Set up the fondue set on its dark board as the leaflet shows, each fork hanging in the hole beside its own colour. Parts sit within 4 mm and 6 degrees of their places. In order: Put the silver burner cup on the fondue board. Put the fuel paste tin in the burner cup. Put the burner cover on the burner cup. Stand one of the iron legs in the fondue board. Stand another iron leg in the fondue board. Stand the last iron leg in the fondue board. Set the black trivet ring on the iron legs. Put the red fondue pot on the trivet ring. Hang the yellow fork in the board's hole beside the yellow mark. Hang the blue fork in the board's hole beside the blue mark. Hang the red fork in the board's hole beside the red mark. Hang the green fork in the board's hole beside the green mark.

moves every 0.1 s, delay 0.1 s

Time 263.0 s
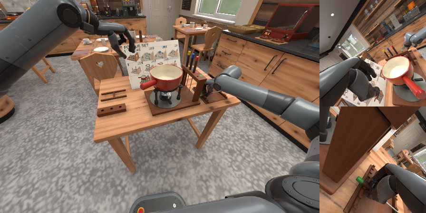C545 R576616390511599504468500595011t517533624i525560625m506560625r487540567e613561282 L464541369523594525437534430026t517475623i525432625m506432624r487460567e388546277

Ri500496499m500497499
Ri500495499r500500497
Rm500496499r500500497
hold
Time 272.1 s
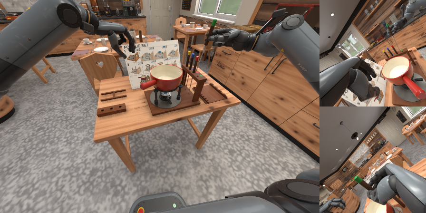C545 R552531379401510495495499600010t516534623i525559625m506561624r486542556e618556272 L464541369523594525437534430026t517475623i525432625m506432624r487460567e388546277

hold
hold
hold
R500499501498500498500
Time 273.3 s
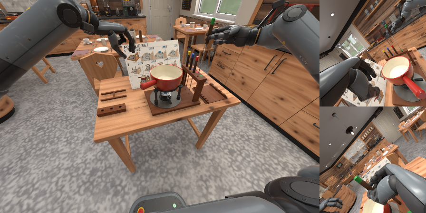C545 R552531380402517494496508600010t516534623i525559625m506561624r486542556e617552275 L464541369523594525437534430026t517475623i525432625m506432624r487460567e388546277

hold
hold
R499500499
R498501499
hold
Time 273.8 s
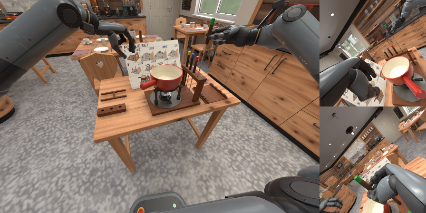C545 R552531380402517494496508600010t517534624i525559625m506560624r486542556e617552275 L464541369523594525437534430026t517475623i525432625m506432624r487460567e388546277

hold
hold
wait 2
R501500501
hold
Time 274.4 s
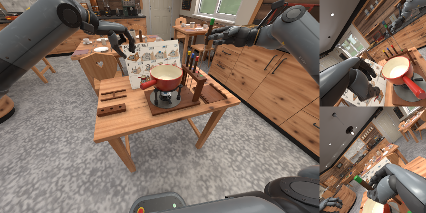C545 R552531380402517494496508600010t517534624i525559625m506560624r486542556e617552275 L464541369523594525437534430026t517475623i525432625m506432624r487460567e388546277

R501499501
hold
R500502500
R500504500
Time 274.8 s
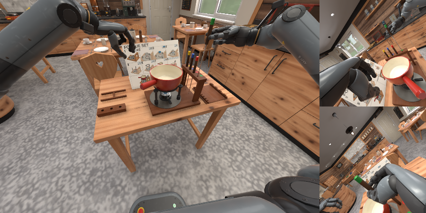C545 R552531381402517494496508600010t517534624i525559625m506560624r486542556e617552275 L464541369523594525437534430026t517475623i525432625m506432624r487460567e388546277

hold
hold
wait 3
R500502499e501497498
R500504499
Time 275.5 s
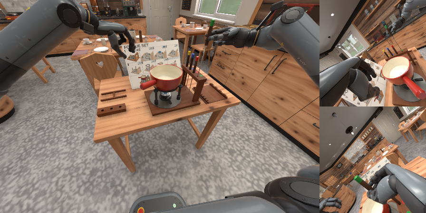C545 R552532381402517494496508600010t517534624i525559625m506560624r486542556e617553275 L464541369523594525437534430026t517475623i525432625m506432624r487460567e388546277

R500505500
R500504500
hold
hold
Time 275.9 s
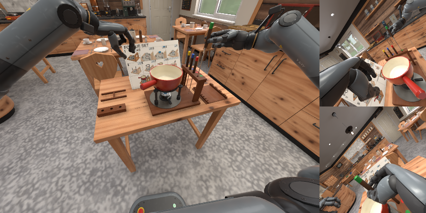C545 R552535381402517494496508600010t517534624i525559625m506560624r486542556e617553274 L464541369523594525437534430026t517475623i525432625m506432624r487460567e388546277

hold
hold
R500500500t502507498i500496498m500498499
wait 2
R500510500
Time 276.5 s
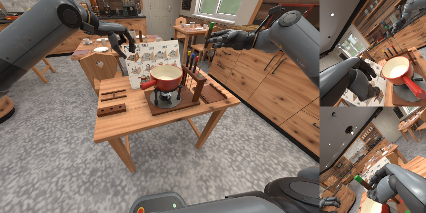C545 R552535381402517494496508600009t517534623i525560624m506560624r486542556e617553274 L464541369523594525437534430026t517475623i525432625m506432624r487460567e388546277

R500520499
R500529499
R500535500
R499538500501500500500
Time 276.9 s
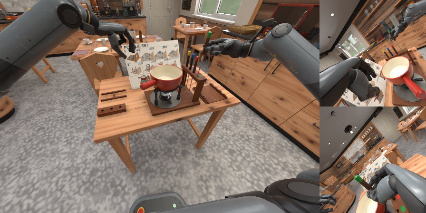C545 R552545380402517494496508600010t517534623i525560624m506561624r486542556e618556273 L464541369523594525437534430026t517475623i525432625m506432624r487460567e388546277

R500538500e501515495
R500537499e500514497
R500535500e499515498
R500528500e499512498
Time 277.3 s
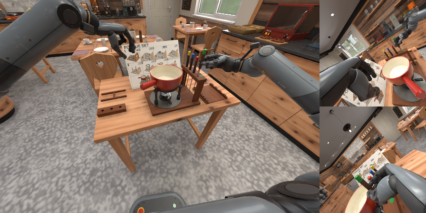C545 R552561380402517495496507600009t517534623i525560624m506560624r486542556e618563271 L464541369523594525437534430026t517475623i525432625m506432624r487460567e388546277

R500520500
R500514500
R500511500
Rt500506498
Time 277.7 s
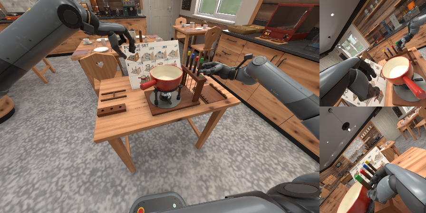C545 R552570380402517494496507600009t518534623i525560624m506560624r486542556e618567271 L464541369523594525437534430026t517475623i525432625m506432624r487460567e388546277

R500501500
hold
hold
hold
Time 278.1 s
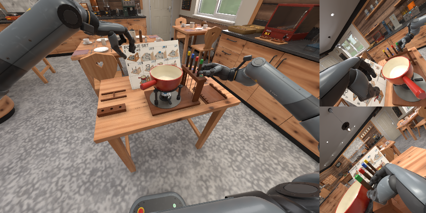C545 R552571380402517494496507600010t517534623i525560624m506560624r486542556e617568271 L464541369523594525437534430026t517475623i525432625m506432624r487460567e388546277

Rt500503499i500498499m500499500
Rt501500500i500500501m500499500
Rt500499500i500501500m500501500
Rt500498500i500502500m500502500
Rt500498500i500502499m500503500
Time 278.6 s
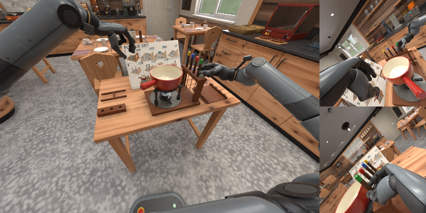C545 R552571380402517495496507600012t518532623i525561625m506561624r486542556e617568271 L464541369523594525437534430026t517475623i525432625m506432624r487460567e388546277

Rt500498500i500503500m500503500
Rt500498500r500499502
Rt500498500r500499505
Ri500501500r500498507
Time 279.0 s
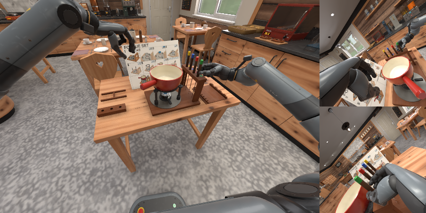C545 R552571380402517495496507600017t517530623i525564624m506564624r487542557e617568271 L464541369523594525437534430026t517475623i525432625m506432624r487460567e388546277

Ri500501500m500501501r500498506
Rr500499505
hold
Rr500501502
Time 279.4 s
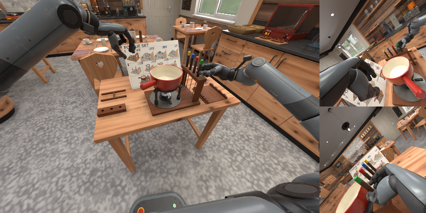C545 R552571380402517495496507600019t517529623i525565624m506565625r487540565e617568271 L464541369523594525437534430026t517475623i525432625m506432624r487460567e388546277

R504498500
R512494500r500500501
R522490501
R531486501
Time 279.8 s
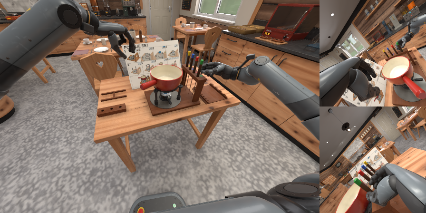C545 R556569380402517495496507600019t517529623i525565624m506565625r487540566e618568270 L464541369523594525437534430026t517475623i525432625m506432624r487460567e388546277

R536485502t499494500i501506500m500506500
R536488502t499488500i501512500m500511500e500495503
R530492501t500483500i502516500m500516500e500495503
R522496501t500481500i502518500m500518500e499499503
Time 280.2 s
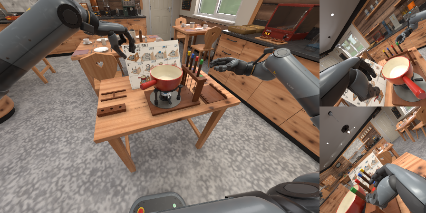C545 R571563381402517495496507600034t516522624i526572624m506572625r487540567e618566270 L464541369523594525437534430026t517475623i525432625m506432624r487460567e388546277

R513500501t500484500i501515500m500515500e499500502
R505501500
hold
hold
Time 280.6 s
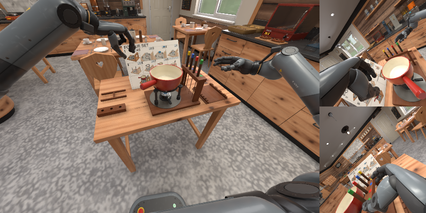C545 R576563382402517495496507600068t516504624i527589625m506589625r487540567e618565271 L464541369523594525437534430026t517475623i525432625m506432624r487460567e388546277

hold
hold
hold
hold
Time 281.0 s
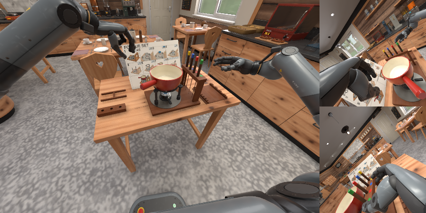C545 R576563382402517495496507600070t516503623i527590624m506590625r487540567e618565271 L464541369523594525437534430026t517475623i525432625m506432624r487460567e388546277

hold
hold
hold
hold
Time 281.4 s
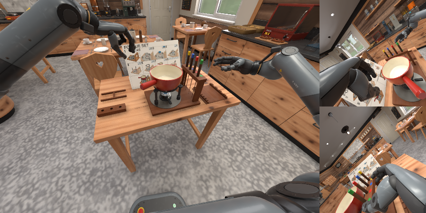C545 R576563382402517495496507600070t516503623i527590624m506590625r487540567e618565271 L464541369523594525437534430026t517475623i525432625m506432624r487460567e388546277

done
